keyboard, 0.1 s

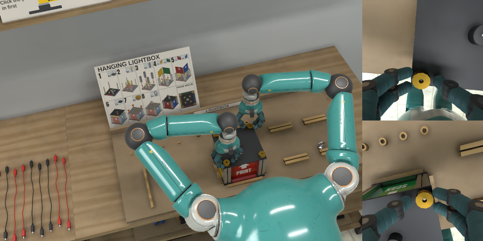R 164 1385 1091, 0 100 0, 100 -1 5, 28, tips 0 -23 146, 12 22 147, -12 22 146. L 64 1387 924, 0 100 0, 96 0 28, 29, tips 0 24 145, 12 -22 146, -12 -22 146. Base. Camera 1549, -6 77 63, 100 8 0

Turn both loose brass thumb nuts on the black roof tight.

R> d1 f1 q12 L> w1 q12 x1
